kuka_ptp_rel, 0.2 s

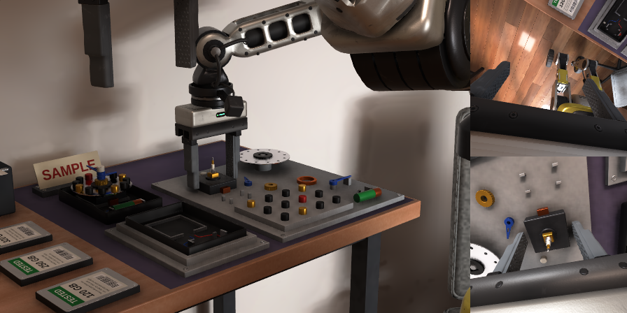R joints 86 25 -102 73 -89 76 -116, 525 -137 877, -1 0 -100, 28 96 0, 69. L joints -8 122 33 126 -51 89 -134, 298 271 1142, 0 0 -100, 0 -100 0, 110. Torso joints 429. Base. Camera -190 824 1266, 55 -79 -28, -82 -57 -1

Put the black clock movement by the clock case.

R: PTP_REL {A1 -0.02, A2 0.00, A3 0.00, A4 -0.07, A5 0.02, A6 0.00, A7 -0.08}
R: GRIP(49.2)
